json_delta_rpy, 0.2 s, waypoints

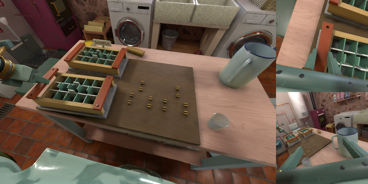R 422 -484 275, 58 80 -13, 81 -59 0, 110. L 371 483 109, 43 2 -90, 7 -100 1, 28. Base. Camera 154 16 461, 58 13 -81, 22 -97 0

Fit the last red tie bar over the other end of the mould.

{"right": {"position": {"x": 0.8, "y": 0.2, "z": 0.1}, "rotation": {"roll": -0.2, "pitch": 0.2, "yaw": 0.4}}, "left": {"position": {"x": 0.2, "y": -0.1, "z": -7.3}, "rotation": {"roll": 0.4, "pitch": 0.6, "yaw": -0.4}, "grip": 0.00}, "base": {"forward": 0.0, "left": 0.1, "turn_left": 0.0}}
